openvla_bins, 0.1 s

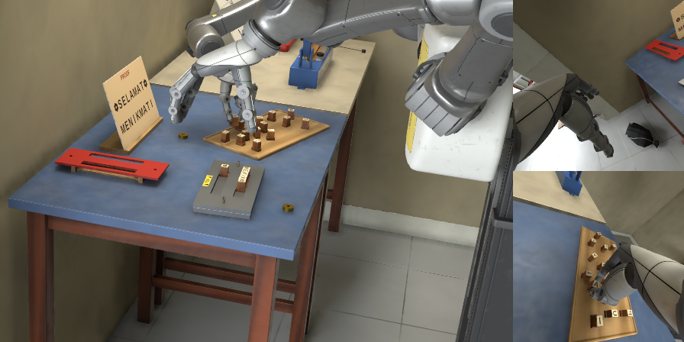R -55 -143 2231, -9 92 39, 85 -13 50, 3, tips 16 36 134, 17 64 135, 7 48 75, -11 44 66. L -65 -86 1398, -8 91 40, 98 16 -16, 104, tips 9 10 133, 25 -112 135, 6 -113 135, -11 -113 131. Base. Camera 815, 9 -91 -40

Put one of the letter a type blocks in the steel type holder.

129 127 121 129 119 123 0 128 128 128 128 128 128 128 128 127 128 128 126 128 128 128 128 128 128 255 128 128 128 128 128 128 128 128 128 128 128 128 128 128 128
